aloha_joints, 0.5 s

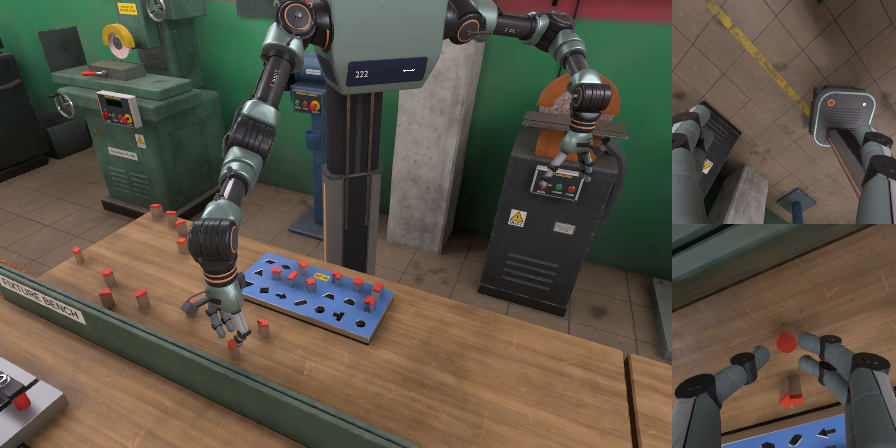R joints 35 29 46 24 -85 133, 544 -511 73, 0 1 -100, -89 -46 0, 25, tips 0 -22 145, 12 20 147, -12 21 147. L joints -24 85 112 -104 70 -66, 369 465 190, 0 0 -100, 0 -100 0, 126, tips 0 75 145, 12 -74 147, -12 -74 147. Torso joints 909. Base. Camera 1202 -515 730, -80 28 -53, 32 95 0
[-0.413, 1.477, 1.960, -1.819, 1.226, -1.158, 1.00, 0.000, 0.075, 0.145, 0.012, -0.074, 0.147, -0.012, -0.074, 0.147, 0.603, 0.512, 0.798, 0.424, -1.476, 2.318, 0.20, 0.000, -0.022, 0.145, 0.012, 0.020, 0.147, -0.012, 0.021, 0.147, 0.909, 0.000, 0.000, 0.000]

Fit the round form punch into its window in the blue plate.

[-0.417, 1.484, 1.961, -1.815, 1.219, -1.156, 1.00, 0.000, 0.075, 0.145, 0.012, -0.074, 0.147, -0.012, -0.074, 0.147, 0.654, 0.482, 0.621, 0.392, -1.353, 2.263, 0.10, 0.000, -0.014, 0.145, 0.012, 0.013, 0.147, -0.012, 0.013, 0.147, 0.909, 0.000, 0.000, 0.000]
